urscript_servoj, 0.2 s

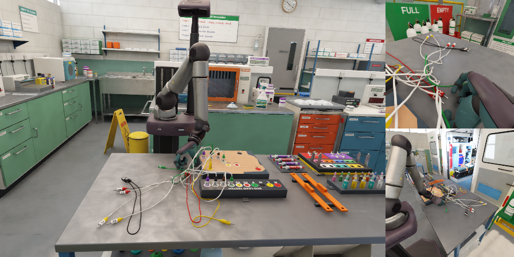R joints -43 41 -3 130 86 -46 33, 431 113 7, 51 14 -85, 33 -95 3, 22, tips 16 21 106, 17 73 108, 7 43 74, -10 40 66, -21 39 59. Torso joints 699. Base. Camera 1384 43 506, -95 9 -30, 7 100 5
servoj([-0.7573, 0.7213, -0.0497, 2.2714, 1.4979, -0.8015, 0.5843])
rq_move(196)
set_thumb([0.016, 0.021, 0.106])
set_index([0.017, 0.073, 0.108])
set_middle([0.007, 0.043, 0.074])
set_ring([-0.010, 0.040, 0.066])
set_little([-0.021, 0.039, 0.059])
set_torso([0.699])
set_base([0.000, 0.000, 0.0000])

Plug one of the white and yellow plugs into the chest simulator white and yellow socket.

servoj([-0.7457, 0.7457, -0.0698, 2.2884, 1.3503, -0.7806, 0.6500])
rq_move(195)
set_thumb([0.017, 0.020, 0.106])
set_index([0.017, 0.073, 0.107])
set_middle([0.007, 0.043, 0.073])
